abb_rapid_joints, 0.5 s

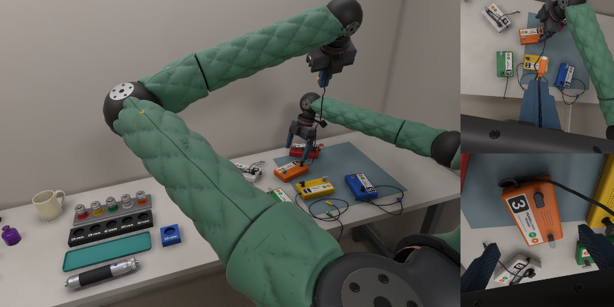R joints 65 22 -61 64 78 -89 -67, 970 -104 106, -8 31 -95, -98 -19 2, 102. L joints 101 27 -77 115 79 -94 -99, 704 -49 508, 45 -11 -88, -11 -99 7, 1. Torso joints 738. Camera -66 406 845, 82 -18 -54, -26 -96 -8
T_ROB_R: MoveAbsJ [64.8,22.5,-60.7,64.0,77.8,-88.6,-66.6], vmax, fine, tool0;
T_ROB_R: g_MoveTo 102.5;
T_ROB_L: MoveAbsJ [100.6,27.5,-77.1,114.6,78.7,-94.2,-99.4], vmax, fine, tool0;
T_ROB_L: g_MoveTo 0.9;
Set_torso [738.5];

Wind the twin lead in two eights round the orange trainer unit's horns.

T_ROB_R: MoveAbsJ [64.4,21.4,-60.6,63.7,78.2,-88.4,-69.6], vmax, fine, tool0;
T_ROB_L: g_MoveTo 0.3;
